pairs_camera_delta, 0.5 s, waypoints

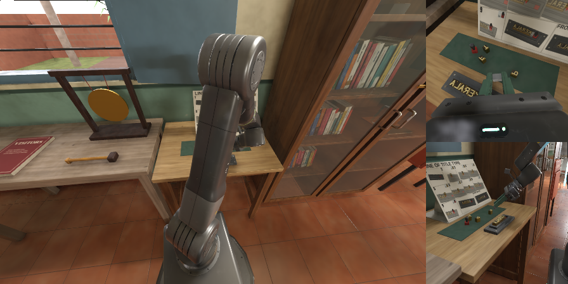R 80 12 795, -42 12 90, 82 -38 43, 20. Camera 619, 0 -75 -67

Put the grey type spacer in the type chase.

position x=-1 y=+25 z=-28 rotation rx=+0.3 ry=-31.4 rz=-28.2 grip=-6
